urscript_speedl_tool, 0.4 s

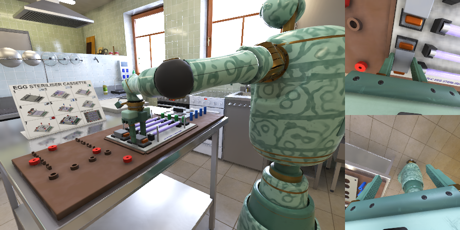R 482 111 1243, 0 100 -1, 100 0 -2, 110. L -145 266 649, 0 100 0, 61 0 80, 40. Base. Camera 323, -1 26 97, 100 3 0

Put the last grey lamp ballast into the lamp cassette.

speedl(in_tool([0.000, 0.000, 0.000, 0.00, 0.00, 0.00]), a=5) # right
rq_move(0) # right
speedl(in_tool([0.002, 0.000, -0.005, 0.00, 0.00, 0.00]), a=5) # left
rq_move(131) # left
set_base([0.000, 0.000, 0.000])
